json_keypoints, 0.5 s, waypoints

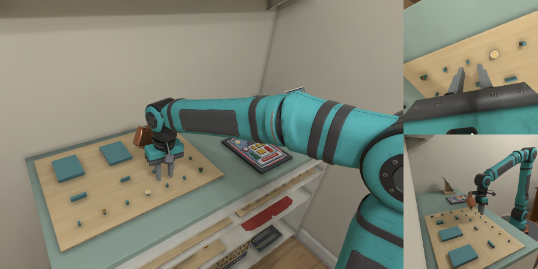R 637 -123 842, 0 0 -100, 48 88 0, 30. Camera 247 365 1417, 40 -73 -55, -85 -52 8
{"arm": {"points": [637.2, -122.3, 962.1, 624.9, -144.7, 842.2, 649.1, -101.0, 842.0]}}

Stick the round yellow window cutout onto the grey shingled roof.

{"arm": {"points": [658.5, -69.5, 956.1, 649.0, -93.0, 836.1, 667.8, -46.6, 836.0]}}
